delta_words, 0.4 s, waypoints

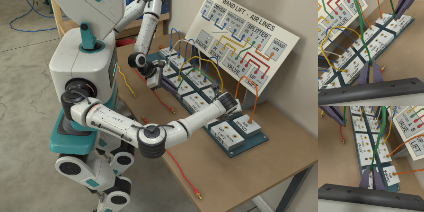R 262 858 901, 10 80 60, 97 -22 12, 12. L 77 859 1074, 64 75 17, -9 29 -95, 12. Base. Camera 1783, 0 67 75, 100 0 0

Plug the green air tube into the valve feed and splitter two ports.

R right 3 down 10 away 94 tipaway 18 cw 8 tipleft 12 close 12 L right 78 down 9 away 10 tipnear 14 ccw 18 tipright 17 close 12
